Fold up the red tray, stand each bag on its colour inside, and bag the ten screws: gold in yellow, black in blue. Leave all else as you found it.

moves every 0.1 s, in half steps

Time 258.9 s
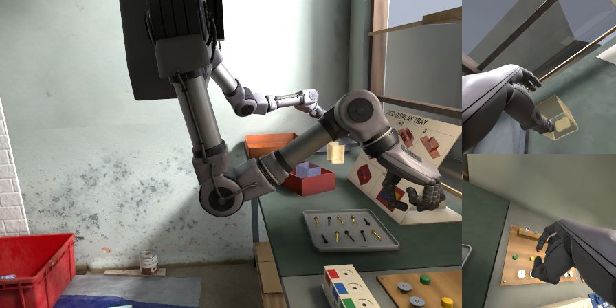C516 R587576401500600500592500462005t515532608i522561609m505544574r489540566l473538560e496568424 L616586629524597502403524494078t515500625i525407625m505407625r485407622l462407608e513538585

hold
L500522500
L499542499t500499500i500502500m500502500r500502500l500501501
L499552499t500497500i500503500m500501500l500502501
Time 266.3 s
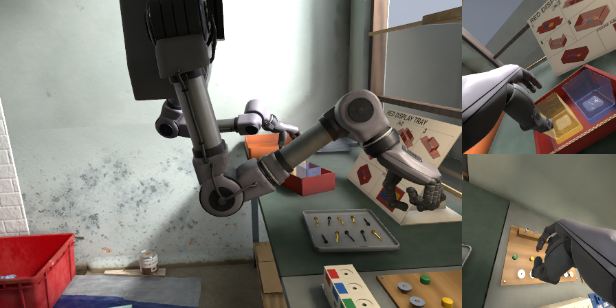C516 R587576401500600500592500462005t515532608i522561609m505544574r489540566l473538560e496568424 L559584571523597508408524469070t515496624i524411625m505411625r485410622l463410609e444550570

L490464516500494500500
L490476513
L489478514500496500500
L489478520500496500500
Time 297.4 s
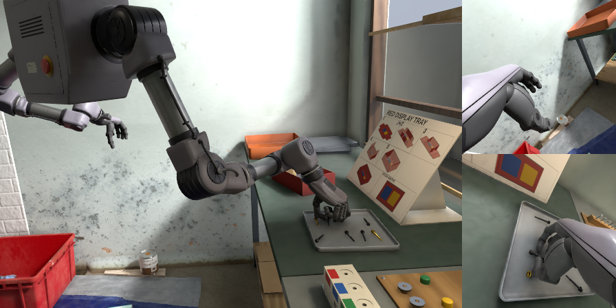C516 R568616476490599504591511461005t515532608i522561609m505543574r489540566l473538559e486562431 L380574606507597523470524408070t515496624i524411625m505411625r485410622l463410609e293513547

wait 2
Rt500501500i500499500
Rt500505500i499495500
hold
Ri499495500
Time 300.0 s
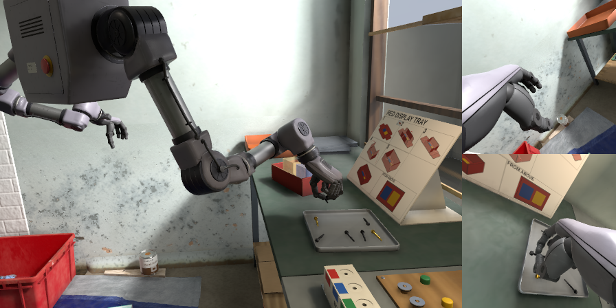C516 R568602490492600504595509470000t515539608i521552610m505544563r488543556l472540551e486563442 L380574606507597523470524408070t515496624i524411625m505411625r485410622l463410609e293513547

R498452607499478496500
R499452609499478496500
R499458609500478494500
R499468609500476494500
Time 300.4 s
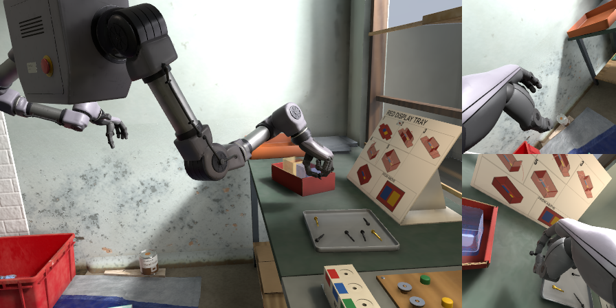C516 R568593512495600501599505485000t515539608i521552610m505544563r488543556l472540551e485562463 L380574606507597523470524408070t515496624i524411625m505411625r485410622l463410609e293513547

R497480615501476496500
R497490615501476496500
R498498619500476494500
R498504613500478494500t501504498i500495497
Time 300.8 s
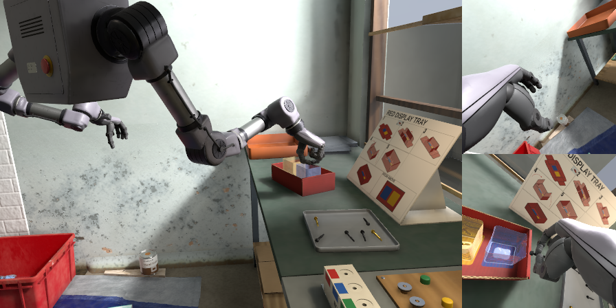C516 R568590533498600500600502501000t515539608i521552610m505544563r488543556l472540551e484556482 L380574606507597523470524408070t515496624i524411625m505411625r485410622l463410609e293513547

R498516588500482497500t500501499i500498499
R499528561500486497500t500499500i500501500
R500526528
R501516507t500499500i500502500
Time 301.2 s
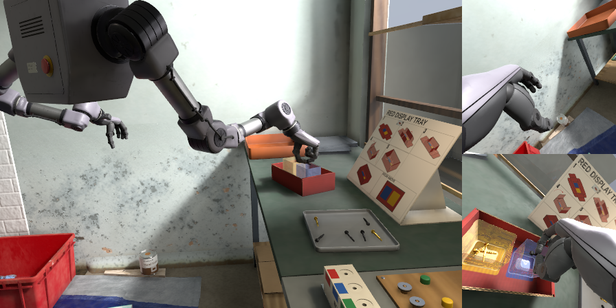C516 R567594551500600499599500513000t515538608i521553610m505544563r488543556l472540551e485551491 L380574606507597523470524408070t515496624i524411625m505411625r485410622l463410609e293513547

R501506499t500498500i500503500m500500501r500499501l500500501
Rt500494500i500507500m500499505r500498505l500499504
Ri501507500m500500506r500497506l501498505
Rm500500506r500498506l500498505
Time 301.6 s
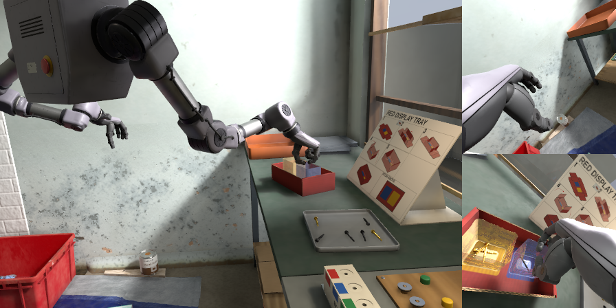C516 R568595550500600500599500513004t515533608i522559610m505544567r488541560l473539555e485551490 L380574606507597523470524408070t515496624i524411625m505411625r485410622l463410609e293513547

R500498497m500500506r500499505l500499504
R498484482501502501500r500500504l500500503
R496472462500506503500m500500503
R494476432499510504500
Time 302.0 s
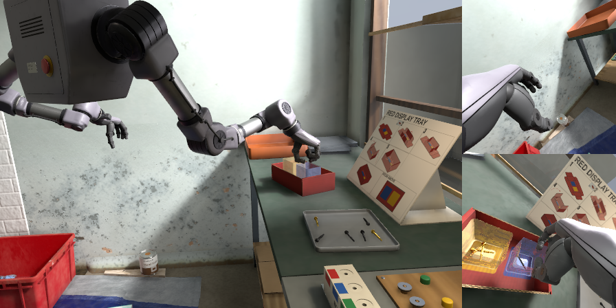C516 R567592547499600500599501511006t515531608i522561610m505544573r489540565l473538559e484553488 L380574606507597523470524408070t515496624i524411625m505411625r485410622l463410609e293513547

R491490410500514506500m500500501
R491500398501516507500
R491502395500516506500
R491508398499516507500
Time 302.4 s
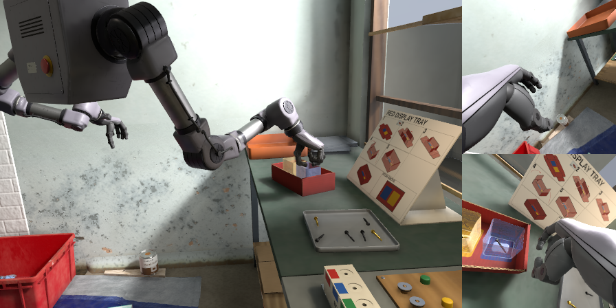C516 R565591527496600501600504500006t515531608i522561610m505544574r489540566l473538559e483560474 L380574606508597523470524408070t515496624i524411625m505411625r485410622l463410609e293513547

R489516402499514507500
R491526407500514506500
R491532407500514506500
R492534408499514507500
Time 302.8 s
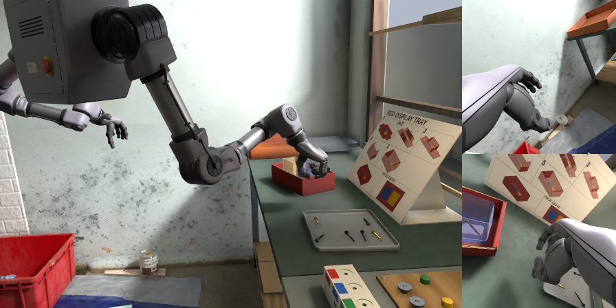C516 R563595507492600502599509490006t515531608i522561610m505544574r489540566l473538559e482564456 L380574606508597523470524408070t515496624i524411625m505411625r485410622l463410609e293513547

R491536407499514507500
R491536407500514506500
R492536408500514506500
R492536408500514506500
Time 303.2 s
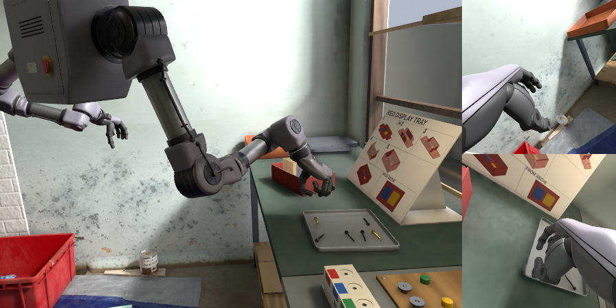C516 R561603488487599503597513480006t515531608i522561610m505544574r489540566l473538559e483564436 L380574606508597523470524408070t515496624i524411625m505411625r485410622l463410609e293513547

R492534414500514506500
R494520446
R497508480500504503500
hold
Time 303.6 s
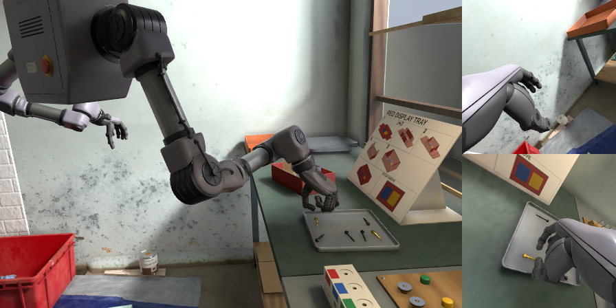C516 R560607476485599504595516474006t515531608i522561610m505544574r489540566l473538559e484561423 L380574606508597523470524408070t515496624i524411625m505411625r485410622l463410609e293513547

hold
R500522500500494500500
R500542500500490500500
R499546501500492500500
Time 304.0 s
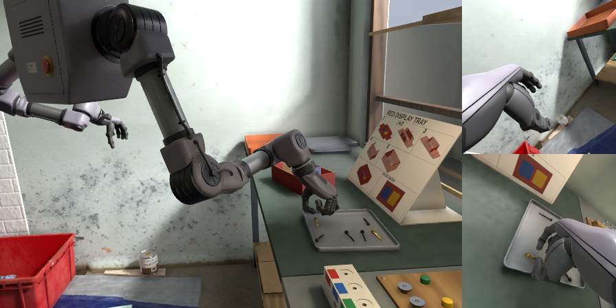C516 R560612476484599504596516477006t515531608i522561610m505544574r489540566l473538559e483562424 L380574606507597523470524408070t515496624i524411625m505411625r485410622l463410609e293513547

R500532500
R500516500500498500500
hold
hold
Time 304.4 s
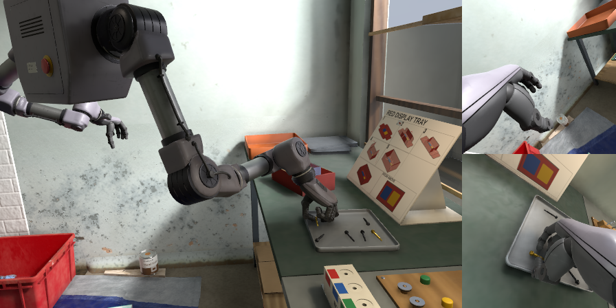C516 R560616476484599503596516479006t515531608i522561609m505544574r489540566l473538559e481562425 L380574606507597523470524408070t515496624i524411625m505411625r485410622l463410609e293513547

Rt501502500i500499500
Rt501505500i500496500
hold
R500502500i500496500
Rt500503500i500496500
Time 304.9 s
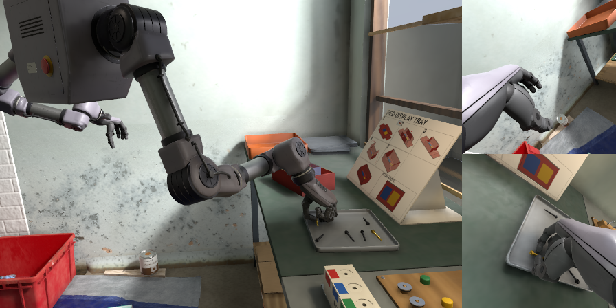C516 R560616476484599503596516479000t516536608i522557609m505544574r489540566l473538559e481563425 L380574606507597523470524408070t515496624i524411625m505411625r485410622l463410609e293513547

Ri500496500
Rt500503500i500496500
Rt500498500i500496500
R499500499t500501499i500499499
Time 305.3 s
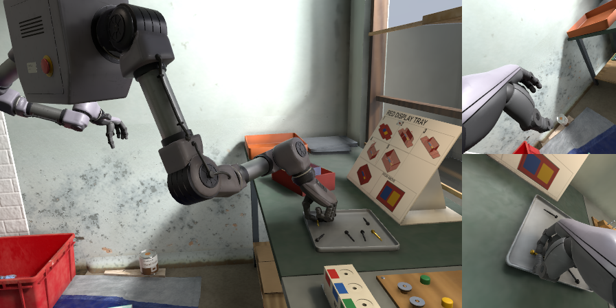C516 R560616476484599503596516479000t516538608i521553609m505544574r489540566l473538559e482563425 L380574606507597523470524408070t515496624i524411625m505411625r485410622l463410609e293513547

R499492499t501503498i500498498m500500498r500500498l500500498
R500482500m500500497r500500497
R501468501t501505498i500497498m500500497l500500497
R501460501i500496498m500500497r500500497
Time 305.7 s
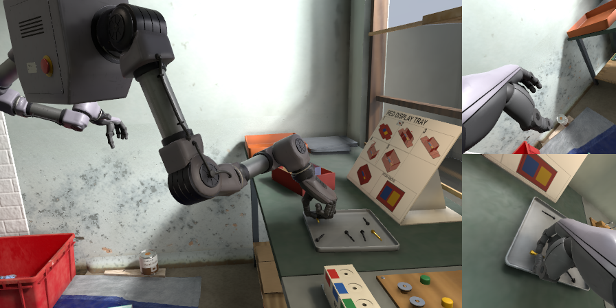C516 R560612476484599503596516479000t516538607i521552609m505544571r489540563l473538557e482562424 L380574606507597523470524408070t515496624i524411625m505411625r485410622l463410609e293513547

R500470500t501506498i500495497m500500497r500500497l500500498
Rm500500497l500500498
R500500500i500494497m500500497r500501497l500500498
Rm500500497l500501498
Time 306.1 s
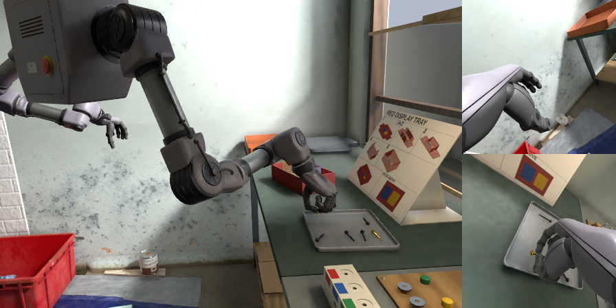C516 R560609476484599503596516479000t516538608i521552609m505544568r489540560l473538554e483561423 L380574606507597523470524408070t515496624i524411625m505411625r485410622l463410609e293513547

R501496507m500500497r500501497l500501498
R502480541500496497500
R499460581500492494500m500501497r500501498l500501498
R498450605500490494500
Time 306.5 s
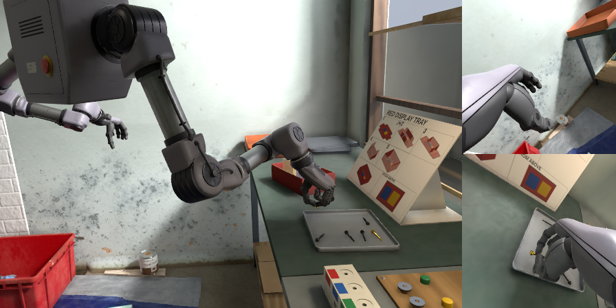C516 R560605484486599503597514481000t516538608i521552609m505544564r488542557l473539552e483564431 L380574606507597523470524408070t515496624i524411625m505411625r485410622l463410609e293513547

R498450605500488494500
R499450603499488496500
R498452602499490496500
R499458609501490496500
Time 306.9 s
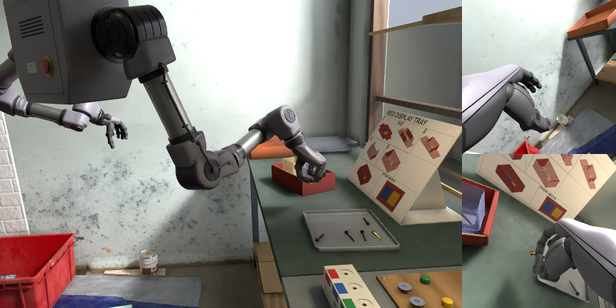C516 R560596503489599501599511488000t516538608i521552609m505545563r488542556l472540551e481565455 L380574606507597523470524408070t515496624i524411625m505411625r485410622l463410609e293513547

R498468607501490496500
R498482607500488494500
R498492613500488494500
R498500616500488494500
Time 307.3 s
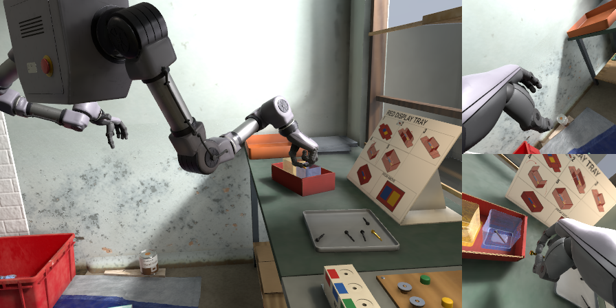C516 R559590528492600501600508497000t516538608i521552609m505545563r488542556l472540551e479560476 L380574606507597523470524408070t515496624i524411625m505411625r485410622l463410609e293513547

R499502615501488493500
R499502615501488493500
R499502615500488494500
R498502616500488494500
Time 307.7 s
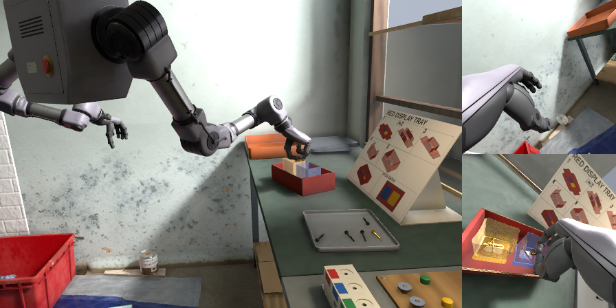C516 R559590553496600500600504506000t516538608i521552609m505545563r488542556l472540551e480551493 L380574606507597523470524408070t515496624i524411625m505411625r485410622l463410609e293513547

R499506609501490493500t501505498i500496497r500501500l500501500
R499516586501492496500t500502499i500499499r500501500
R500526557503494497500t500499500i500501500r500499500l500499500
R500524525r500499500l500499500
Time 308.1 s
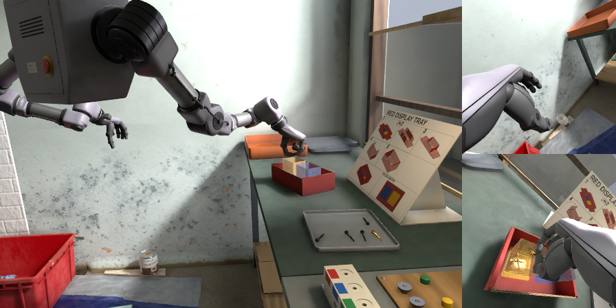C516 R559593571500600499599500512000t516538608i521553609m505545563r488543556l472540551e483540505 L380574606507597523470524408070t515496624i524411625m505411625r485410622l463410609e293513547

R500516506t500498500i500501500
R501508499500500500500t500498500i500503500m500500501r500500501l500500501
Rt500495500i501507500m500499505r500499505l500499504
Rt500495500i501507500m500498507r500499505l500499505
